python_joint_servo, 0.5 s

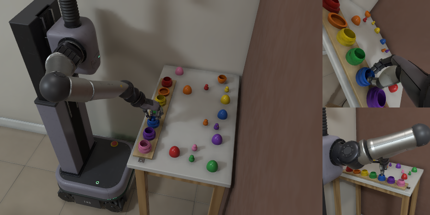R joints 140 60 19 138 -139 -38 78, 412 -145 877, 4 0 -100, 94 33 4, 18, tips 13 24 104, 20 54 106, 6 55 106, -9 36 49. Torso joints 739. Base. Camera 646 -999 1796, -16 70 -70, 97 23 0
arm.servo_j([2.451, 1.052, 0.338, 2.414, -2.432, -0.657, 1.356])
arm.gripper.move(0.018)
arm.move_thumb(0.013, 0.024, 0.104)
arm.move_index(0.020, 0.054, 0.106)
arm.move_middle(0.006, 0.055, 0.106)
arm.move_ring(-0.009, 0.036, 0.049)
torso.move(0.739)
base.move(0.000, 0.000, 0.000)

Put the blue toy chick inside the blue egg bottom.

arm.servo_j([2.470, 0.962, 0.372, 2.343, -2.299, -0.607, 1.326])
arm.gripper.move(0.022)
arm.move_thumb(0.013, 0.020, 0.104)
arm.move_index(0.020, 0.057, 0.106)
arm.move_middle(0.006, 0.057, 0.105)
arm.move_ring(-0.009, 0.035, 0.051)
